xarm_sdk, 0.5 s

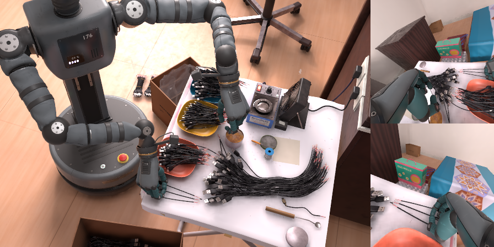R 504 85 -1, 29 31 -91, 73 -68 0, 0, tips 17 40 108, 19 53 109, 6 43 74, -10 40 66, -21 39 60. L 465 310 179, 0 -14 -99, -100 0 0, 7, tips 17 -31 107, 18 -63 107, 6 -44 74, -10 -40 66, -22 -39 60. Camera 1026 -131 1218, -49 27 -83, 45 89 2
right.set_servo_cartesian([504.0, 85.3, -1.4, 180.0, -24.8, 47.0])
right.set_gripper_position(0)
right.move_thumb(17.5, 39.9, 107.6)
right.move_index(19.3, 52.8, 108.9)
right.move_middle(6.2, 43.4, 74.3)
right.move_ring(-9.9, 39.9, 66.2)
right.move_little(-21.5, 38.6, 59.6)
left.set_servo_cartesian([465.3, 310.3, 179.2, 179.9, -7.9, -90.2])
left.set_gripper_position(65)
left.move_thumb(17.2, -30.8, 106.5)
left.move_index(17.8, -62.7, 107.3)
left.move_middle(6.4, -43.6, 74.2)
left.move_ring(-9.9, -40.2, 66.2)
left.move_little(-21.6, -39.2, 59.7)

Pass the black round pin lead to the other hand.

right.set_servo_cartesian([504.1, 85.3, 4.7, 180.0, -24.8, 47.0])
right.move_thumb(18.5, 43.0, 104.6)
right.move_index(20.3, 48.1, 105.9)
right.move_middle(6.3, 43.4, 69.4)
right.move_ring(-9.9, 40.0, 61.5)
right.move_little(-20.6, 39.2, 55.9)
left.set_servo_cartesian([462.3, 305.2, 178.5, 179.8, -8.7, -90.2])
left.move_thumb(17.2, -30.7, 106.6)
left.move_index(17.7, -62.8, 107.4)
left.move_middle(6.0, -43.7, 73.4)
left.move_little(-20.5, -39.2, 59.5)
